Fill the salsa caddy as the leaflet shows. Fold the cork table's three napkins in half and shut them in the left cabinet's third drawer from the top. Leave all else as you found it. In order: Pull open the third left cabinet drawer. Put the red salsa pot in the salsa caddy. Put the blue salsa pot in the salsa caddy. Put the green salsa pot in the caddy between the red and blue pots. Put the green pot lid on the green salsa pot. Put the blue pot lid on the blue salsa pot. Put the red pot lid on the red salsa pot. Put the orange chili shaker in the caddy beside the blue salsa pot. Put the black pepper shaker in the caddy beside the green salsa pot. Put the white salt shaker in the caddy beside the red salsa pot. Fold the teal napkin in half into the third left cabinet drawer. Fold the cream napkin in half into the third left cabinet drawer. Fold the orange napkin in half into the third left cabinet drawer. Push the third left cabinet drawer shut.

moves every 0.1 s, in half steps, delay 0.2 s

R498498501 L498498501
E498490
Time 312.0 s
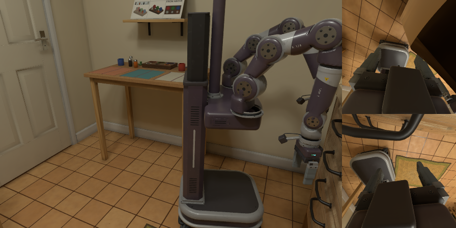C522 R624640432500600500490500401094e620513436 L668626503499600500490500400094e636513528

E495464
E490431
E486404
E484395
E486407
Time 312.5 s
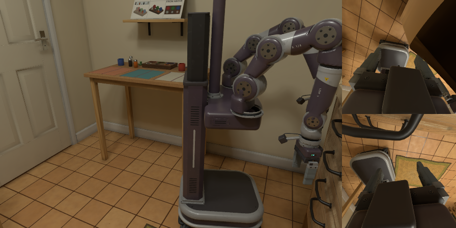C522 R624640432500600500490500401094e620513436 L668626503499600500490500400094e635513528

E490437
hold
hold
hold
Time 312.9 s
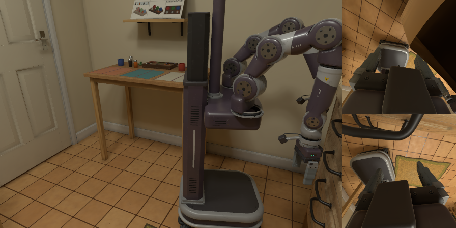C522 R624640432500600500490500401094e620513436 L668626503499600500490500400094e635513528

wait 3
E499500
E485500
E458500
E423500
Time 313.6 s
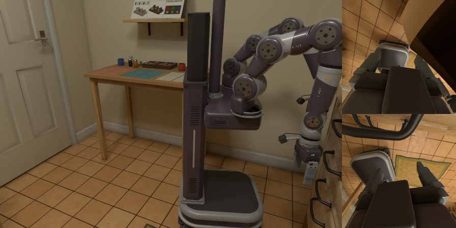C522 R624640432500600500490500401094e620513436 L668626503499600500490500400094e635513528

E391500
E369500
E362500
E370500
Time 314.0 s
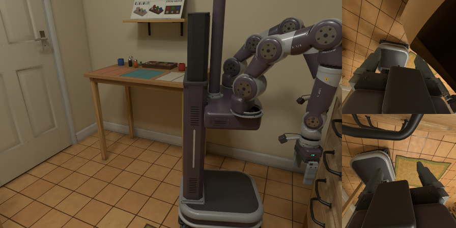C522 R624640432500600500490500401094e620513436 L668626503499600500490500400094e635513528

E392500
E427500
hold
hold
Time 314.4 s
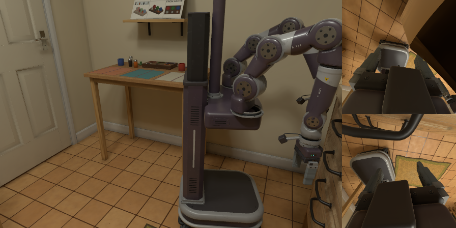C522 R624640432500600500490500401094e620513436 L668626503499600500490500400094e635513528

hold
hold
hold
hold
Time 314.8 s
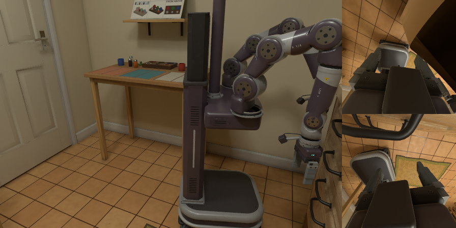C522 R624640432500600500490500401094e620513436 L668626503499600500490500400094e635513528

hold
E504500
E517501
E537501
E560501
E583501
E605502
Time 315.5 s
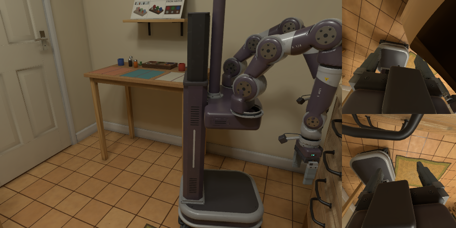C522 R624640432500600500490500401094e620513436 L668626503499600500490500400094e635513528

E626502
E644503
E659503
E671503
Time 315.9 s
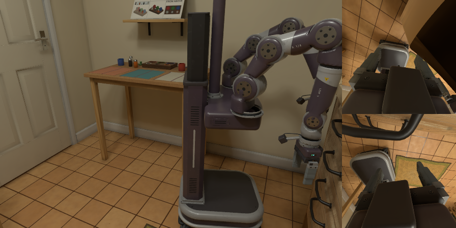C522 R624640432500600500490500401094e620513436 L668626503499600500490500400094e635513528

E680503
E686503
E688503
E687503
